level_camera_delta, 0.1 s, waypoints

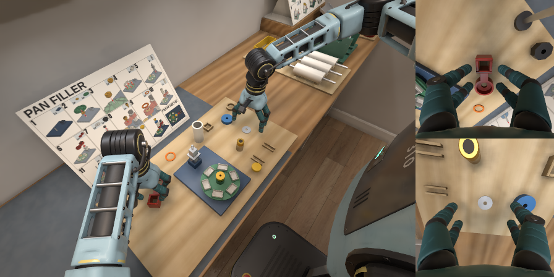R 132 547 502, 0 100 0, -83 0 56, 91, tips 19 -55 134, 19 52 134, -19 51 134, -19 -51 134. L -177 547 236, 0 100 0, -100 0 6, 43, tips 18 30 131, 19 -30 131, -19 -29 131, -19 29 131. Base. Camera 608, -3 79 61, 100 3 0

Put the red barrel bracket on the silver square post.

R500500501500500500521t500489497i500513497m500515496r500485496 L500500500500500499501t500500500i500500500m500500500r500500500 B500500500
